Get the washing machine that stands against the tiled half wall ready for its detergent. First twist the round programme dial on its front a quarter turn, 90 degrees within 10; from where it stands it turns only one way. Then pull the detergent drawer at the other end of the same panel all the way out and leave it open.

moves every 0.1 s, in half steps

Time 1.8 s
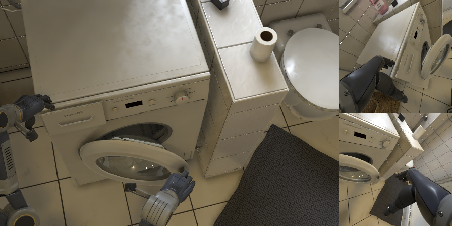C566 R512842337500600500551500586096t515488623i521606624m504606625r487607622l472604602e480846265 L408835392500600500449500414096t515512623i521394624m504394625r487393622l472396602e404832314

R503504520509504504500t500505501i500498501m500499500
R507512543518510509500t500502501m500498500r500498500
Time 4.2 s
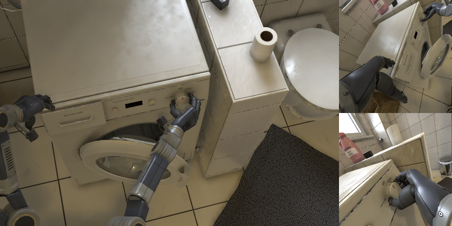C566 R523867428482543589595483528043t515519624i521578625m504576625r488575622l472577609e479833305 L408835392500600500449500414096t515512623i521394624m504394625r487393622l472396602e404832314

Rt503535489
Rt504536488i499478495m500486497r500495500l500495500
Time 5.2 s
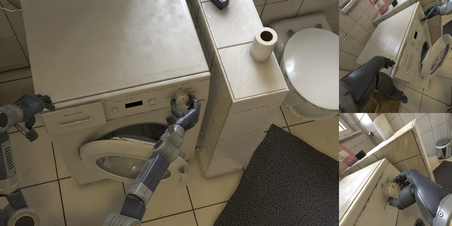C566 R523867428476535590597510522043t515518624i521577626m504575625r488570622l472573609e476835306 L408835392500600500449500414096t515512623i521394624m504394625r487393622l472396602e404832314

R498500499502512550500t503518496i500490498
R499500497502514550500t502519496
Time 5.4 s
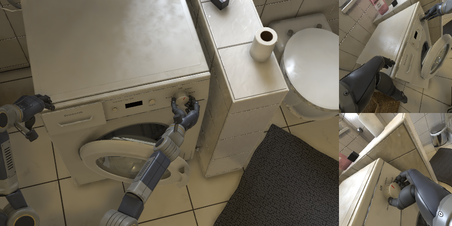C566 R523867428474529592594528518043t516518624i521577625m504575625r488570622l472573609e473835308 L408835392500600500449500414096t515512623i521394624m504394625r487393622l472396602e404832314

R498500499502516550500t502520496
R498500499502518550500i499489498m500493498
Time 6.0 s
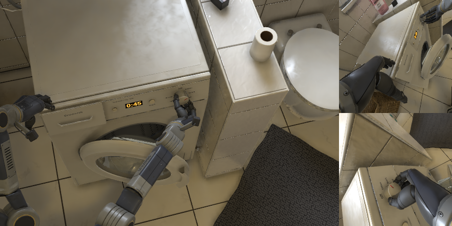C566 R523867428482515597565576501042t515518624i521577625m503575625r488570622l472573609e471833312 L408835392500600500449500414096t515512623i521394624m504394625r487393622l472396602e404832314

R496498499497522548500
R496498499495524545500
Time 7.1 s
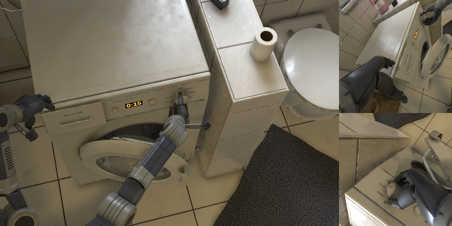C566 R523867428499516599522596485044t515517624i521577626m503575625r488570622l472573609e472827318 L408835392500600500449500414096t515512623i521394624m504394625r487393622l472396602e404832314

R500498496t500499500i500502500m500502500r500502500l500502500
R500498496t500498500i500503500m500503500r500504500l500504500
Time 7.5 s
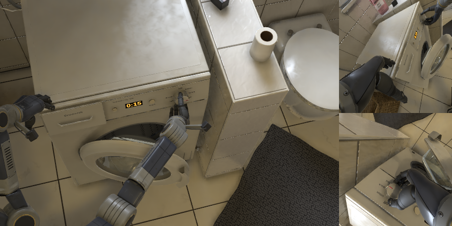C566 R523867426499516599522596485051t514514624i521581626m503579625r488575622l472578609e472828317 L408835392500600500449500414096t515512623i521394624m504394625r487393622l472396602e404832314

R505492470t500490500i500508500m500509500r500514500l500514499
R509488454m501507500r500511500
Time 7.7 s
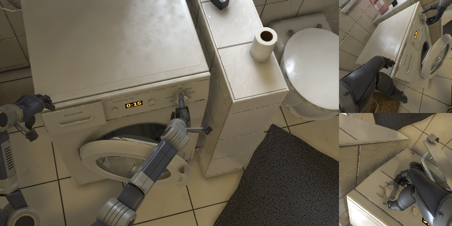C566 R524866422499516599522596485064t514507625i521587626m503586625r488586622l472588609e472831314 L408835392500600500449500414096t515512623i521394624m504394625r487393622l472396602e404832314

R510488452
R509488461
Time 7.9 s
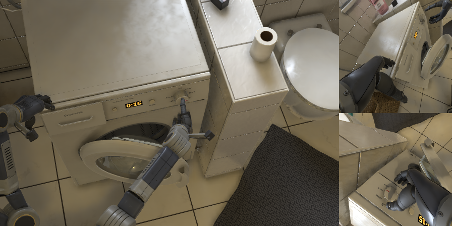C566 R526865417499516599522596485067t514505624i521588626m504588625r488588622l472590608e471835310 L408835392500600500449500414096t515512623i521394624m504394625r487393622l472396602e404832314

R502492477m500501500
hold
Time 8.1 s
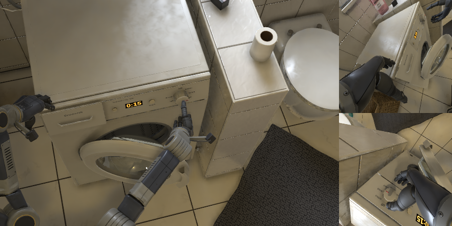C566 R526865416499516599522596485068t514505624i521588626m504588625r488588622l472590608e471836309 L408835392500600500449500414096t515512623i521394624m504394625r487393622l472396602e404832314

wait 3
Rt501501500
hold
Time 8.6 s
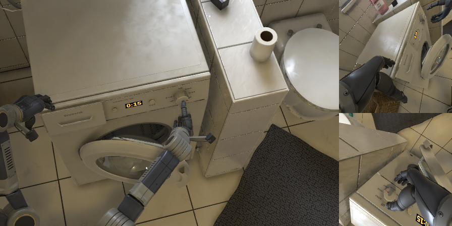C566 R526865416499516599522596485068t515505624i521588626m504588625r488588622l472590608e471836309 L408835392500600500449500414096t515512623i521394624m504394625r487393622l472396602e404832314

R496496499
hold
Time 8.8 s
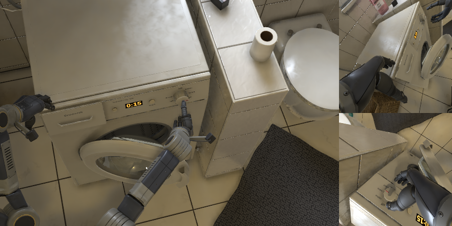C566 R526865416499516599522596485068t515505624i521588626m504588625r488588622l472590608e471836309 L408835392500600500449500414096t515512623i521394624m504394625r487393622l472396602e404832314

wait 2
Rt500499500i500502500m500499500l500501500
Rt500496500i499506500m500487496r500494499l500500501
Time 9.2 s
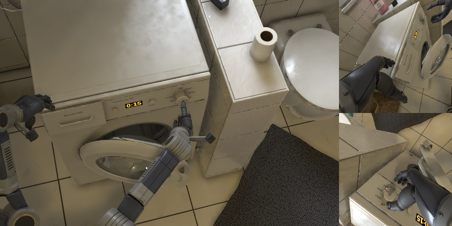C566 R526865416499516599522596485068t515505624i521589626m504587625r488588622l472591608e471837309 L408835392500600500449500414096t515512623i521394624m504394625r487393622l472396602e404832314

Rt500490500i496512500m501466480r500472490l503482503
Rt500486499i495514498m501461462r502455467l507456491
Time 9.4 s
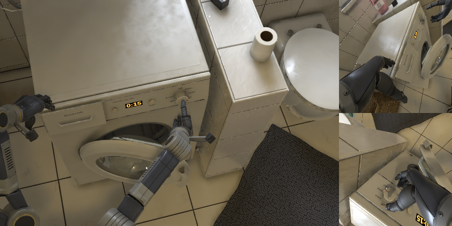C566 R526865416499516599522596485067t515498625i519598626m505561612r487567615l474578612e471837309 L408835392500600500449500414096t515512623i521394624m504394625r487393622l472396602e404832314

Rt500487499i496510498m501473460r502462453l507450465
Rr502482462l502472450
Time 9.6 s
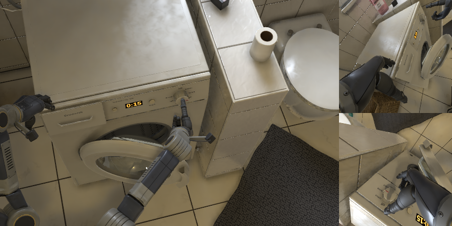C566 R526865416499516599522596485071t515489623i516605624m505545583r490540580l479538586e471837309 L408835392500600500449500414096t515512623i521394624m504394625r487393622l472396602e404832314

Rr501497482l500495465
Rm501499494l500502487
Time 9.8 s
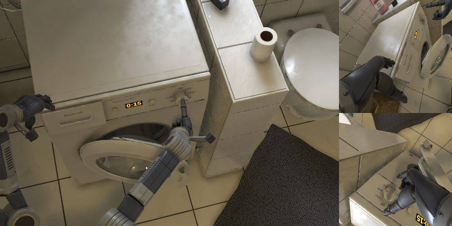C566 R526865416499516599522596485071t515488623i516605624m506544579r490539571l478538563e471837309 L408835392500600500449500414096t515512623i521394624m504394625r487393622l472396602e404832314

Rr500501495l501501495
R491498496503498493500t500505502i500498501
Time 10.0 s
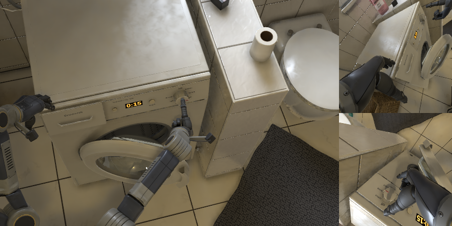C566 R526864416499515599522596485071t515488623i516605624m506543575r490540568l479539561e471837309 L408835392500600500449500414096t515512623i521394624m504394625r487393622l472396602e404832314

R479500494504494478500t500510503i499493502m500500498r500500496l500500497
R462502492505490464500t500505501i499496501m500500499r500500499l500500499
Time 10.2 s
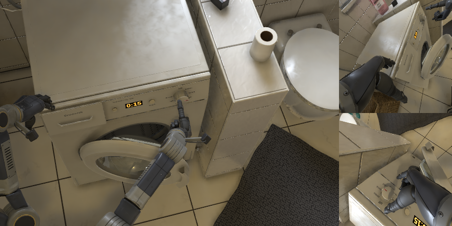C566 R523865415498514599533594488062t515495625i515601625m506543574r490540566l479539559e469840306 L408835392500600500449500414096t515512623i521394624m504394625r487393622l472396602e404832314

R450500490508486452500t500502500i500497501
R445500487511484444500t500509501i500489502m500500499r500500498l500501499
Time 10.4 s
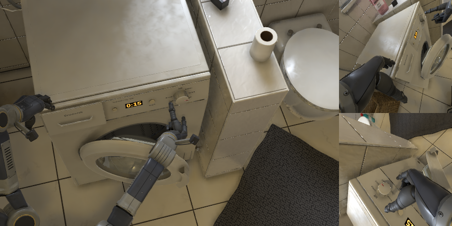C566 R517865414494512599551586493061t515495625i515600626m506543574r490540566l479539559e464845302 L408835392500600500449500414096t515512623i521394624m504394625r487393622l472396602e404832314

R442500489512484440500t500501500i500497500m500500501r500501500l500501500
R440500488512484440500t500502499i500498499m500500501r500501500l500500501
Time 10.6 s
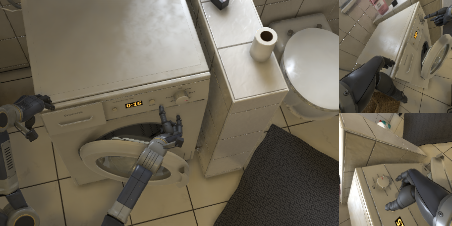C566 R511865413491509599570572500055t515499625i515594626m506543574r490540566l479540559e459850296 L408835392500600500449500414096t515512623i521394624m504394625r487393622l472396602e404832314

R439500487511482438500t500501500i500501500m500500501l500500501
R440500488511482438500t500515501i500486502m500500497r500500498l500500498
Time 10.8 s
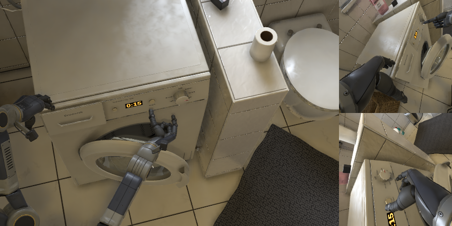C566 R504865411486508599584553508053t515500625i515594626m506543574r490541566l478539560e455854290 L408835392500600500449500414096t515512623i521394624m504394625r487393622l472396602e404832314

R440500488512484440500t500501500i500499500m500500499r500499500l501500500
R440500488512484440500t500509500i500491500m500500499r500500499l501500499
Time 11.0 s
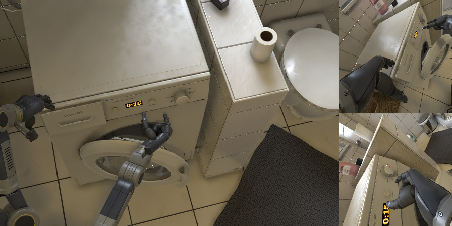C566 R497865410481508598593532515045t515505626i515589627m506543573r490540565l479539559e450856286 L408835392500600500449500414096t515512623i521394624m504394625r487393622l472396602e404832314

R443500487512484440500t500495499i500508498m500500502r500500501l500500501
R443500487512482440500t500498498i500502499
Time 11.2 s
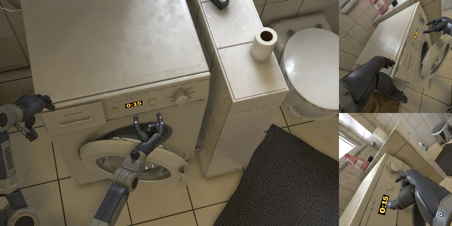C566 R491865409477508597597509523046t515506625i515590626m506543574r490540565l479539559e446858283 L408835392500600500449500414096t515512623i521394624m504394625r487393622l472396602e404832314

R440500488510482440500t500499495i500502498
R440500488510484440500t500503494i500498498
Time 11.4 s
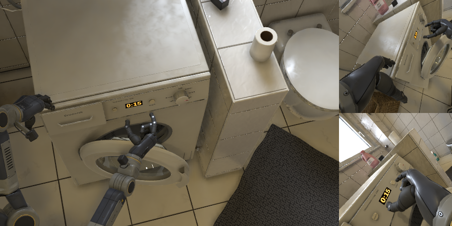C566 R484866407472511595595486529045t515506622i515590625m506543574r490540566l478539559e442858281 L408835392500600500449500414096t515512623i521394624m504394625r487393622l472396602e404832314

R437500486512486440500t500503493i500496493
R433498485513490443500t500504492i500495492
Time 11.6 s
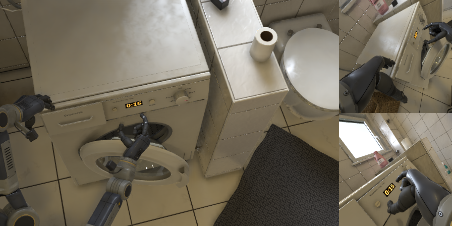C566 R477866406470513595587463532041t515508618i515586621m506543575r490540566l478539559e440859280 L408835392500600500449500414096t515512623i521394624m504394625r487393622l472396602e404832314

R429500484513492445500t500504493i500496492
R427500485513492445500t500505492i500496493
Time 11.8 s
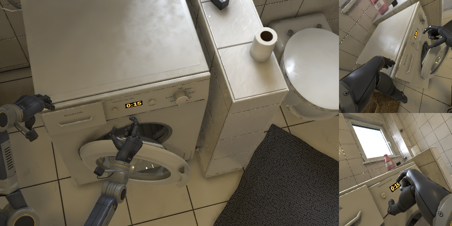C566 R469866404471515594577444532037t515511613i515583616m506543575r490540566l478539559e438859278 L408835392500600500449500414096t515512623i521394624m504394625r487393622l472396602e404832314

R427500485513492445500i500496492
R425500484513492445500t501505495i501496493
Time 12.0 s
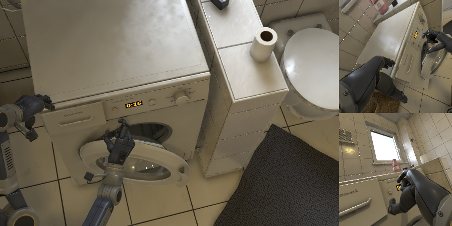C566 R461866402472517594562428531032t515514609i515580610m506543575r490540566l478539559e437859277 L408835392500600500449500414096t515512623i521394624m504394625r487393622l472396602e404832314

R424498486514492446500i501496496
R424500486514492446500t501505498i501495498
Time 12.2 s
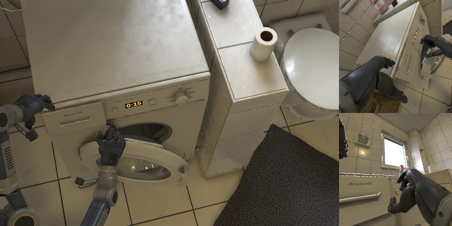C566 R453866401473517595545415529028t516517607i516577608m506543575r490540566l478539559e437859276 L408835392500600500449500414096t515512623i521394624m504394625r487393622l472396602e404832314

R425500484513492445500
R427502485512492447500t500505500i500495500
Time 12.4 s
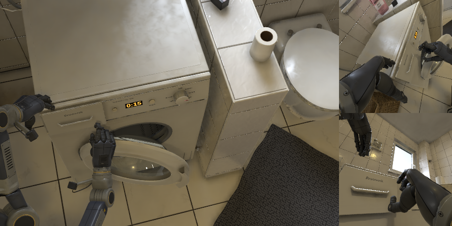C566 R447866399474519595530408526025t517519606i516575607m506543575r490540566l478539559e436860275 L408835392500600500449500414096t515512623i521394624m504394625r487393622l472396602e404832314

R429502490511492449500i500495500
R437502502510494457500i500495500
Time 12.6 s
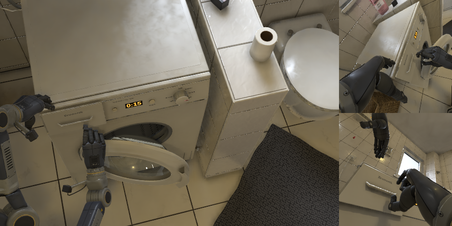C566 R438867398475520595506403522020t516522606i517571607m506543575r490540566l478539559e436860274 L408835392500600500449500414096t515512623i521394624m504394625r487393622l472396602e404832314

R450504517507496471500i501495500
R464506531505496482500t501507500i500495500
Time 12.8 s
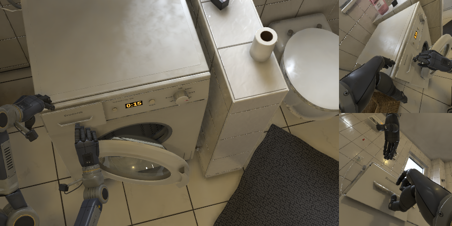C566 R433868401476520595497402520017t516523607i517568607m506543575r490540566l478539559e436859276 L408835392500600500449500414096t515512623i521394624m504394625r487393622l472396602e404832314

R479508539t501503500
R488506536t501503500i501496500
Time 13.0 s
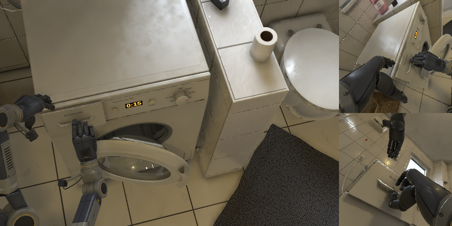C566 R431868404476519595495402519013t517527607i517566607m506543575r490540566l478539559e437859281 L408835392500600500449500414096t515512623i521394624m504394625r487393622l472396602e404832314

R492504527t500502500
R494502515i500495500
